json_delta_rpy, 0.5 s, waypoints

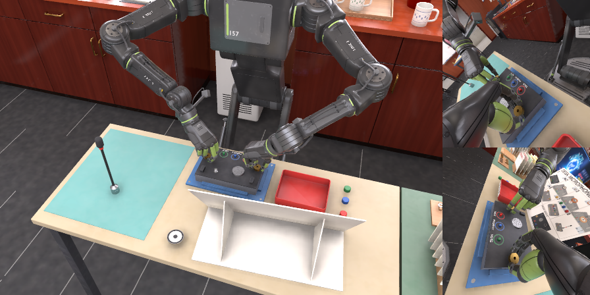R 428 -40 864, -1 -1 -100, 44 90 -1, 17, tips 15 31 124, 24 62 125, 6 62 125, -10 41 57, -22 41 52. L 429 136 864, 0 0 -100, 28 96 0, 16, tips 15 -30 124, 25 -61 125, 6 -63 125, -10 -41 58, -21 -41 52. Base. Camera 1281 319 1789, -68 -24 -69, -32 95 -2

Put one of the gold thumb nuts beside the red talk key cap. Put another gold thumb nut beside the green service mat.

{"right": {"position": {"x": 1.1, "y": 0.0, "z": 0.1}, "rotation": {"roll": 0.2, "pitch": -0.1, "yaw": 26.4}, "grip": 0.02, "thumb": {"thumb_x": 0.1, "thumb_y": 9.0, "thumb_z": -2.6}, "index": {"index_x": -0.9, "index_y": -3.8, "index_z": -1.4}, "middle": {"middle_x": 0.1, "middle_y": -6.1, "middle_z": -2.0}, "ring": {"ring_x": -1.0, "ring_y": 1.0, "ring_z": -1.0}, "little": {"little_x": 0.0, "little_y": 1.0, "little_z": -1.0}}, "left": {"position": {"x": -0.6, "y": 0.9, "z": -0.1}, "rotation": {"roll": -0.1, "pitch": -0.4, "yaw": 26.6}, "grip": 0.02, "thumb": {"thumb_x": 2.2, "thumb_y": -12.1, "thumb_z": -3.6}, "index": {"index_x": -1.4, "index_y": 6.0, "index_z": -1.8}, "middle": {"middle_x": -0.3, "middle_y": 6.9, "middle_z": -2.6}, "ring": {"ring_x": -0.8, "ring_y": -0.7, "ring_z": -0.6}, "little": {"little_x": 0.2, "little_y": -0.7, "little_z": -0.7}}, "base": {"forward": 0.0, "left": -0.2, "turn_left": 0.0}}
